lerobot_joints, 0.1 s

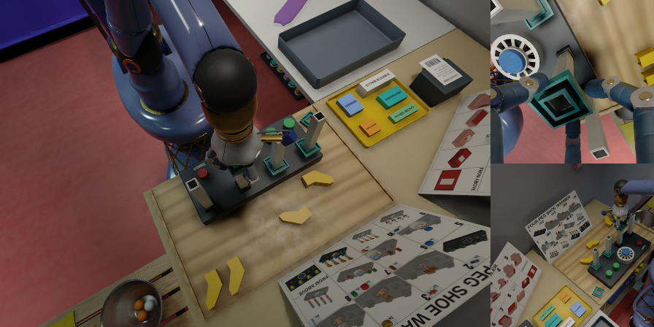R joints -46 14 -40 103 10 66 62, 464 81 250, 0 0 -100, 51 -86 0, 49, tips 0 -36 147, 21 12 143, -32 20 147. Torso joints 520. Base. Camera 660 16 726, -37 14 -92, 48 88 -6
{"j1.pos": -45.6, "j2.pos": 14.5, "j3.pos": -40.1, "j4.pos": 102.9, "j5.pos": 9.9, "j6.pos": 66.3, "j7.pos": 61.8, "grip.pos": 35, "thumb_x.pos": 0.0, "thumb_y.pos": -36.4, "thumb_z.pos": 146.6, "index_x.pos": 20.6, "index_y.pos": 12.2, "index_z.pos": 143.1, "middle_x.pos": -32.2, "middle_y.pos": 19.7, "middle_z.pos": 146.8, "t1.pos": 519.9, "forward.pos": 0.0, "left.pos": 0.0, "turn_left.pos": 0.0}

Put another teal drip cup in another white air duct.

{"j1.pos": -43.7, "j2.pos": 17.3, "j3.pos": -39.5, "j4.pos": 101.4, "j5.pos": 11.9, "j6.pos": 68.4, "j7.pos": 59.7, "grip.pos": 24, "thumb_x.pos": 0.0, "thumb_y.pos": -26.8, "thumb_z.pos": 144.3, "index_x.pos": 20.4, "index_y.pos": 12.1, "index_z.pos": 143.0, "middle_x.pos": -22.9, "middle_y.pos": 6.8, "middle_z.pos": 143.5, "t1.pos": 519.8, "forward.pos": 0.1, "left.pos": 0.0, "turn_left.pos": 0.0}
